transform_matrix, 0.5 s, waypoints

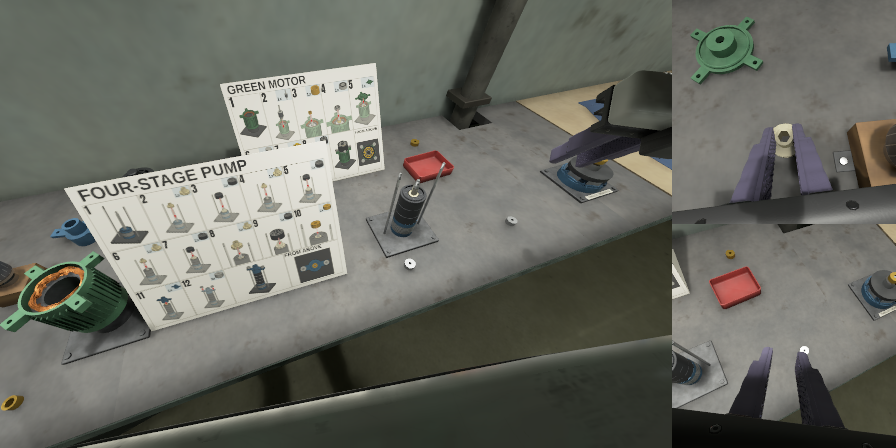R 409 -446 282, 52 -23 -82, -41 -91 -1, 28. L 484 761 31, 57 13 -81, 21 -98 0, 21. Base. Camera 144 -12 529, 60 -10 -79, -16 -99 0
right matrix: 0.748 -0.408 0.524 0.409 -0.337 -0.913 -0.229 -0.446 0.572 -0.006 -0.820 0.282; gripper: 0.028
left matrix: 0.791 0.211 0.574 0.484 0.168 -0.977 0.127 0.761 0.588 -0.004 -0.809 0.031; gripper: 0.021
base: 0.000 0.000 0.000

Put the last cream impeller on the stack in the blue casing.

right matrix: 0.748 -0.408 0.524 0.409 -0.337 -0.913 -0.229 -0.446 0.572 -0.006 -0.821 0.282
left matrix: 0.793 0.204 0.574 0.487 0.163 -0.979 0.124 0.751 0.588 -0.005 -0.809 0.132; gripper: 0.000
